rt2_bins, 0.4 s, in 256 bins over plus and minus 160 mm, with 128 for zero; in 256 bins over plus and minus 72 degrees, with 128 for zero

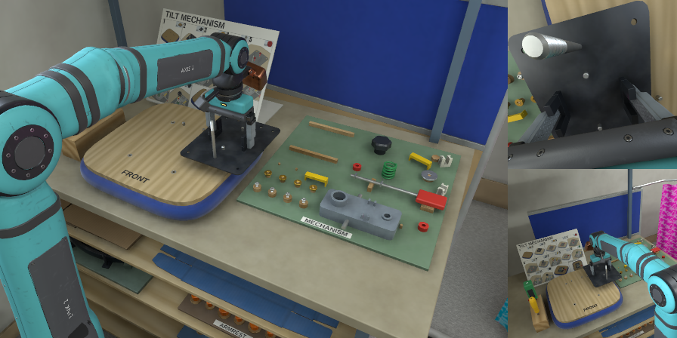R 494 -395 107, 0 0 -100, 69 72 0, 104. Base. Camera -415 -235 739, 76 -18 -63, -25 -97 -1

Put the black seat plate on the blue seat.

0 160 192 128 128 128 128 37 128 128 128
